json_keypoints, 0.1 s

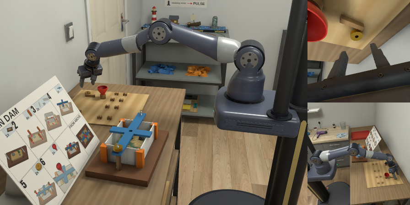R 821 -118 910, 38 -34 -86, 67 75 0, 51. Base. Camera 161 1254 1492, 20 -89 -42, -97 -22 1
{"arm": {"points": [774.9, -77.4, 1012.8, 797.0, -144.7, 909.6, 844.2, -91.7, 909.6]}, "base": [0.0, 0.0, 0.000]}

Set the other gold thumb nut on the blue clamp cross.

{"arm": {"points": [775.1, -76.4, 1006.9, 798.9, -141.9, 903.7, 842.8, -92.7, 903.7]}, "base": [0.1, -0.2, 0.000]}
